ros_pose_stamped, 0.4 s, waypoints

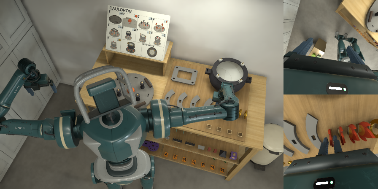R 284 -636 69, -1 1 -100, -38 -93 0, 18. L 299 364 403, 0 0 -100, 0 -100 0, 110. Base. Camera -483 -111 1469, 55 -3 -84, -10 -99 -4
right_pose: {position: {x: 0.2837, y: -0.6361, z: 0.0694}, orientation: {x: -0.981, y: 0.193, z: 0.006, w: 0.002}}
right_gripper: {position: 0.0176}
left_pose: {position: {x: 0.2986, y: 0.3636, z: 0.4027}, orientation: {x: 1.000, y: 0.001, z: 0.000, w: 0.000}}
left_gripper: {position: 0.1100}
base: {forward: 0.0000, left: 0.0000, turn_left: 0.000}

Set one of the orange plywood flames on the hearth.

right_pose: {position: {x: 0.2837, y: -0.6362, z: 0.0694}, orientation: {x: -0.981, y: 0.193, z: 0.006, w: 0.002}}
right_gripper: {position: 0.0000}
